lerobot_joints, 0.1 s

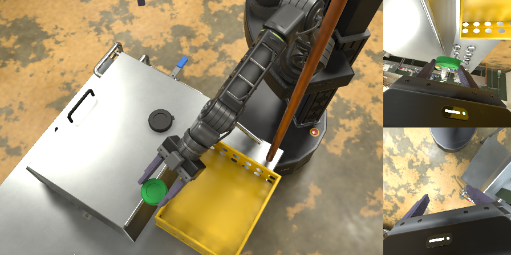R joints -17 24 -11 78 -16 81 11, 548 -198 1068, 0 0 -100, 0 100 0, 110. L joints -36 23 -78 86 32 27 -27, 632 550 1155, 71 34 -62, -47 88 -5, 66. Torso joints 538. Camera 593 862 2167, -8 -41 -91, -97 23 -1
{"right_j1.pos": -17.5, "right_j2.pos": 24.5, "right_j3.pos": -10.7, "right_j4.pos": 78.2, "right_j5.pos": -15.7, "right_j6.pos": 80.8, "right_j7.pos": 10.5, "right_grip.pos": 100, "left_j1.pos": -35.7, "left_j2.pos": 23.3, "left_j3.pos": -78.0, "left_j4.pos": 85.8, "left_j5.pos": 31.9, "left_j6.pos": 27.1, "left_j7.pos": -27.1, "left_grip.pos": 60, "t1.pos": 538.2}

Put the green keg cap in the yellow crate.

{"right_j1.pos": -17.5, "right_j2.pos": 24.5, "right_j3.pos": -10.7, "right_j4.pos": 78.2, "right_j5.pos": -15.7, "right_j6.pos": 80.8, "right_j7.pos": 10.6, "right_grip.pos": 100, "left_j1.pos": -34.8, "left_j2.pos": 20.0, "left_j3.pos": -79.1, "left_j4.pos": 89.8, "left_j5.pos": 30.5, "left_j6.pos": 27.0, "left_j7.pos": -28.6, "left_grip.pos": 47, "t1.pos": 538.1}
